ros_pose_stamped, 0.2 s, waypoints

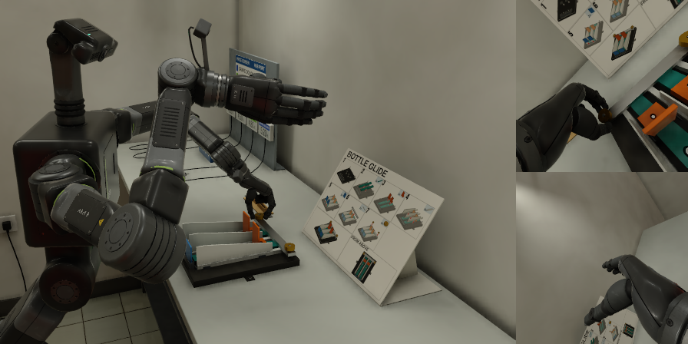R 471 -244 546, 83 54 -11, 54 -84 -8, 96, tips 15 -12 123, 21 106 124, 4 106 125, -13 107 122, -28 104 102. L 476 251 56, 0 0 -100, -100 -8 0, 24, tips 15 -25 125, 24 -64 126, 7 -64 125, -10 -40 66, -21 -39 60. Base. Camera 275 -1138 721, 13 93 -35, 99 -13 2
right_pose: {position: {x: 0.4709, y: -0.2444, z: 0.5464}, orientation: {x: -0.722, y: -0.182, z: -0.631, w: 0.217}}
right_gripper: {position: 0.0960}
right_thumb: {thumb_x: 0.0150, thumb_y: -0.0120, thumb_z: 0.1231}
right_index: {index_x: 0.0211, index_y: 0.1057, index_z: 0.1242}
right_middle: {middle_x: 0.0040, middle_y: 0.1063, middle_z: 0.1253}
right_ring: {ring_x: -0.0125, ring_y: 0.1067, ring_z: 0.1216}
right_little: {little_x: -0.0282, little_y: 0.1044, little_z: 0.1022}
left_pose: {position: {x: 0.4756, y: 0.2514, z: 0.0563}, orientation: {x: -0.735, y: 0.678, z: 0.000, w: 0.001}}
left_gripper: {position: 0.0244}
left_thumb: {thumb_x: 0.0151, thumb_y: -0.0250, thumb_z: 0.1249}
left_index: {index_x: 0.0240, index_y: -0.0645, index_z: 0.1258}
left_middle: {middle_x: 0.0067, middle_y: -0.0642, middle_z: 0.1254}
left_ring: {ring_x: -0.0098, ring_y: -0.0402, ring_z: 0.0663}
left_little: {little_x: -0.0207, little_y: -0.0390, little_z: 0.0597}
base: {forward: 0.0000, left: 0.0000, turn_left: 0.000}

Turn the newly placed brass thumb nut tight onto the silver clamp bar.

right_pose: {position: {x: 0.4704, y: -0.2443, z: 0.5467}, orientation: {x: -0.722, y: -0.182, z: -0.632, w: 0.217}}
left_pose: {position: {x: 0.4746, y: 0.2515, z: 0.0563}, orientation: {x: -0.731, y: 0.683, z: 0.001, w: 0.000}}
left_gripper: {position: 0.0062}
left_thumb: {thumb_x: 0.0176, thumb_y: -0.0507, thumb_z: 0.1168}
left_index: {index_x: 0.0220, index_y: -0.0544, index_z: 0.1222}
left_middle: {middle_x: 0.0056, middle_y: -0.0550, middle_z: 0.1213}
left_ring: {ring_x: -0.0099, ring_y: -0.0402, ring_z: 0.0639}
left_little: {little_x: -0.0207, little_y: -0.0390, little_z: 0.0567}
base: {forward: -0.0002, left: 0.0000, turn_left: 0.000}
